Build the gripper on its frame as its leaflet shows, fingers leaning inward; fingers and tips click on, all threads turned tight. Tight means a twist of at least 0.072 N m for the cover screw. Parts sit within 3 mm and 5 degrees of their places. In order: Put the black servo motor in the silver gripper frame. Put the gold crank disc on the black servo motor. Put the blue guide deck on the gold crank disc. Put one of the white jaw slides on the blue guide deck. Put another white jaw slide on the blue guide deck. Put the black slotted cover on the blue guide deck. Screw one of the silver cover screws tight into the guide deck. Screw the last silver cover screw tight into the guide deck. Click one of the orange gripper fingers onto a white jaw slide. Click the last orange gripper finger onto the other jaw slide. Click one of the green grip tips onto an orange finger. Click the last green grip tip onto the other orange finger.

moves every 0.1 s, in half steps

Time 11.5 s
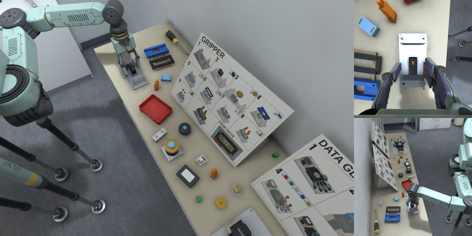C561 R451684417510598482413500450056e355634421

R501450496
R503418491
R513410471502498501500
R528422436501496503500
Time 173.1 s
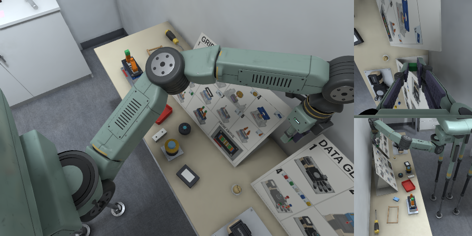C561 R582643308504600498591497540018e497603335

R409492453
R400498469e431490543
R397500496e423498546
R397502524
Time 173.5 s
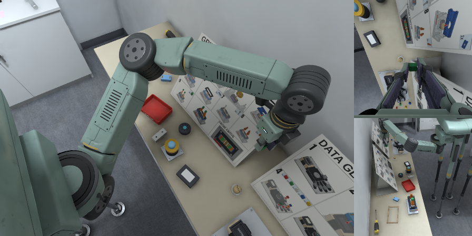C561 R560642303504600498591497540018e482600344

R404502545497498503500
R411504561
R418506572499498502500
R422506578501496503500e410522530
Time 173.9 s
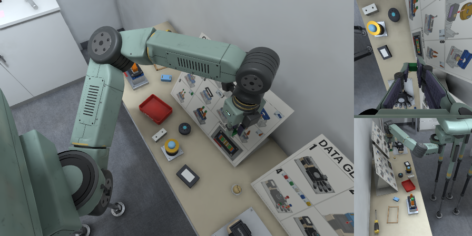C561 R542643317504600498591497542018e461601352

R425506581
R427506582
R426506584499498502500
R427506582
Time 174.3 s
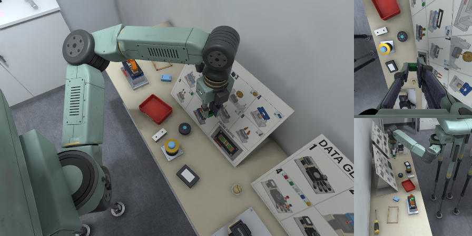C561 R526644334503600498590498544018e442607356

R425506581501498503500e418528503
R428504580501498503500e422526499
R427504582e416500484
R428506580500496500500e421490477
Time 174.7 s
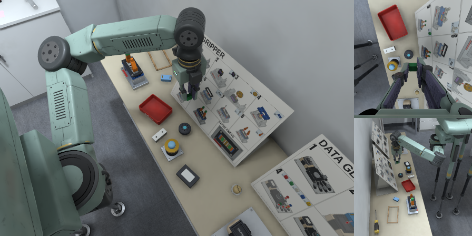C561 R510645351503600498589499545018e424611355

R427506582e428508482
R428506580e436502478
R428506580501498503500e442488472
R428504578e449498477
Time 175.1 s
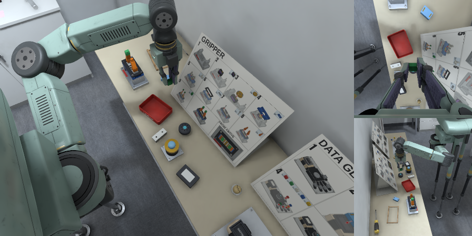C561 R494647368503600497589499547018e409610350

R428504578502498501500
R428506580502498501500
R430506580502498501500e468498482
R428504580e472482477
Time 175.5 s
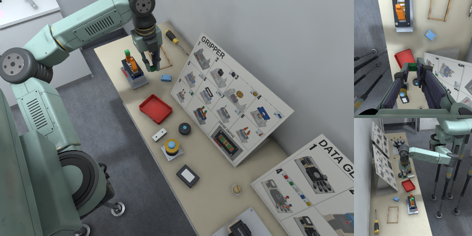C561 R478648386503600498588499548018e401612346

R427504582502496501500
R431506577
R432510575
R439516567502498501500
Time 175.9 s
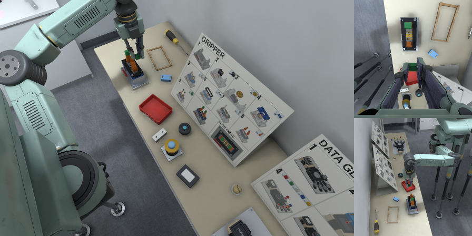C561 R462649402503600498587499549018e397612344

R446522559
R466534541
R483538522
R495528507
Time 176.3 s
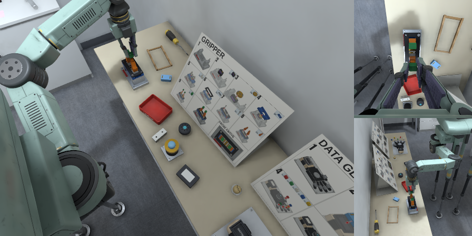C561 R455656409503600498587499550018e396616345

R500512500
hold
R502502501
hold
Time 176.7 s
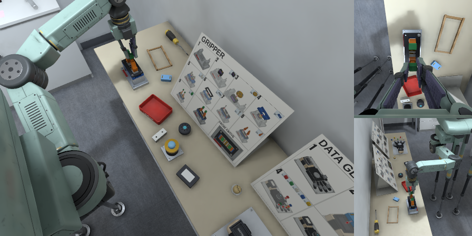C561 R456657409503600499587498550018e395617345

hold
R500500500
R500502500502500501500
R500506500
R500506500
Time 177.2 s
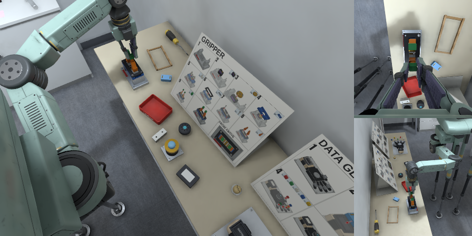C561 R456658409502600499587498550018e395617345

R500508500
R500510500
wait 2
R500502500
R500496500
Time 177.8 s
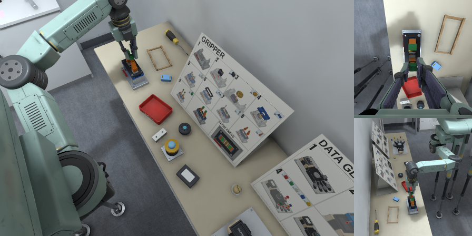C561 R456659409502600499587498550018e395617345

hold
hold
hold
R501500498
R501500498501500498500
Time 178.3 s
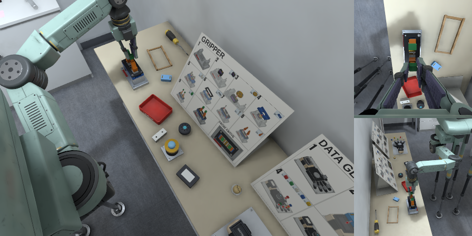C561 R456658409502600499587498550018e395617345

hold
hold
hold
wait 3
R498500499500498500500
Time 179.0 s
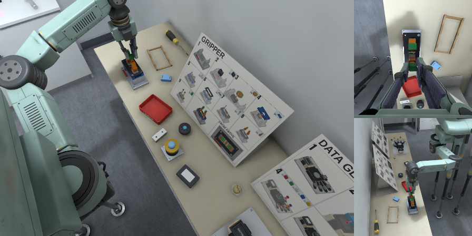C561 R456658409503600500587497550018e395617344

hold
R500498500
hold
hold
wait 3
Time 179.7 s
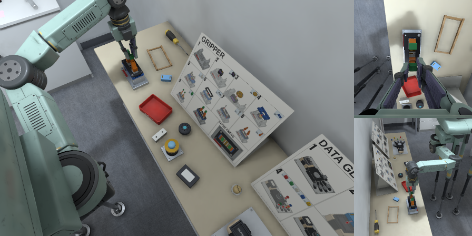C561 R456658409503600500586497550018e395617344

R500502500501500503500
R500504500503498503500
R500506500
R500508500
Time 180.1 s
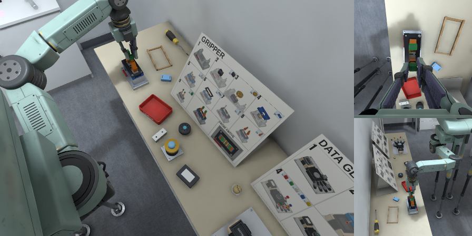C561 R456659409502600501586498551018e394617344

hold
hold
R500502500
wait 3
R500506500498500499500
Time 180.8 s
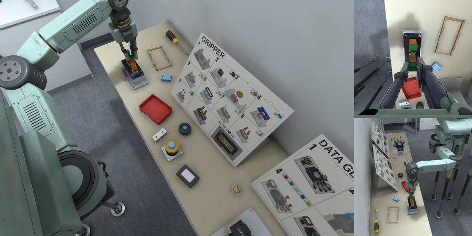C561 R456659409502600501586498551018e394617344

R499512502499500497500
R499516502499500497500
R500518500
R500520500
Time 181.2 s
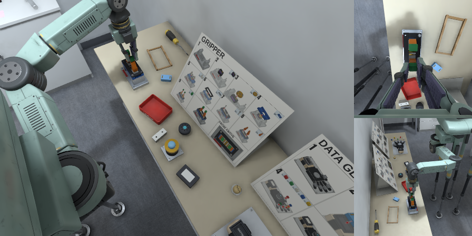C561 R455661409503600500586497551018e394618344

R500522500
R500520500
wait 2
R499510502
R500504500
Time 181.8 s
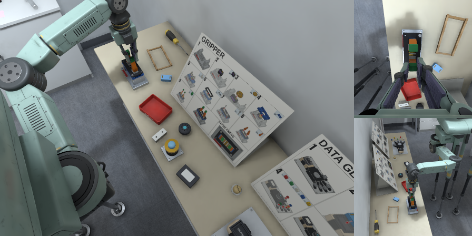C561 R455662409503600500586497551018e394619344

R500500500
R500496500
hold
hold
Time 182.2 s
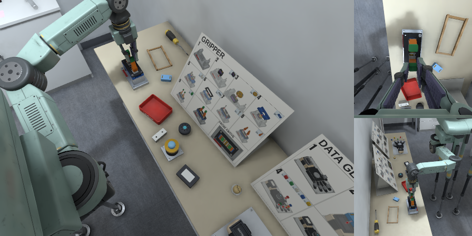C561 R455662409503600500586497551018e394619344

R500498500500500500520
hold
hold
hold
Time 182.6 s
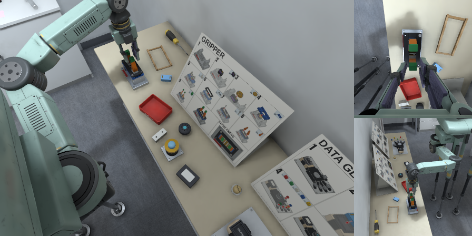C561 R455662409503600500586497551035e394619344

hold
hold
R500498500
R500488500
R500474500
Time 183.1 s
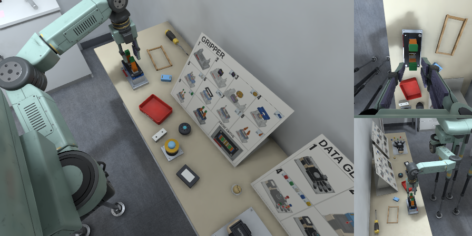C561 R455661409503600500586497551038e394618344

R496452499
R491434497
R481428489
R470434483
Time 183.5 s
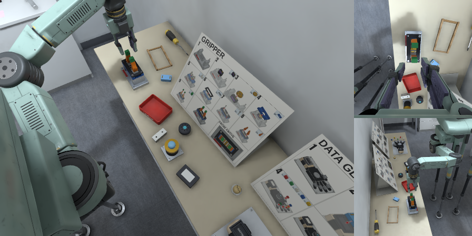C561 R453648408503600500586497551038e395612342

R472452483
R481470489
hold
R498496499
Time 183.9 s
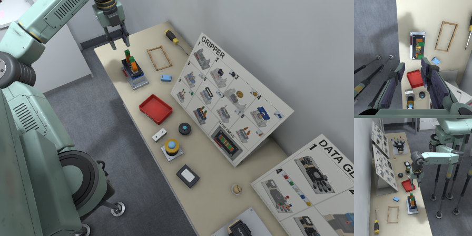C561 R449640406503600500586497551038e393608339

R500500500
hold
hold
hold
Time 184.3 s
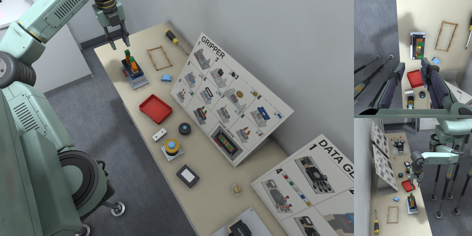C561 R449640406503600500586497551038e393608340

hold
hold
hold
hold
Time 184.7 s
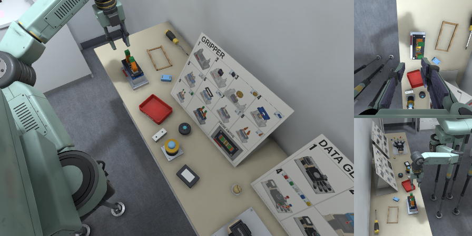C561 R449640406503600500586497551038e393608340

done
